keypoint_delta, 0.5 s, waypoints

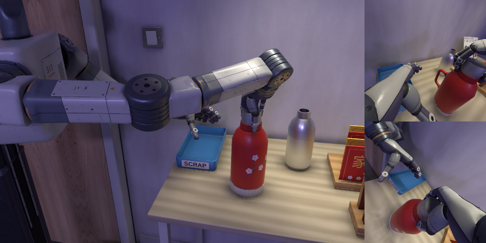R 183 416 849, 0 100 -1, -13 1 99, 55, tips 15 12 124, 20 82 125, 4 83 125, -12 76 122, -28 78 110. L 66 464 919, 64 67 -38, -51 0 -86, 96, tips 15 30 113, 21 -123 113, 4 -123 114, -12 -124 111, -29 -119 90. Base. Camera 1430, -2 43 90, 100 5 0

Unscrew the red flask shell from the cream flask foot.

R499496501452501527547500471t501545486i499473494m500484497r500494498l500500500 L498499499501500500501500500t500500499i500500500m500500500r500500500l500499499 B500500500
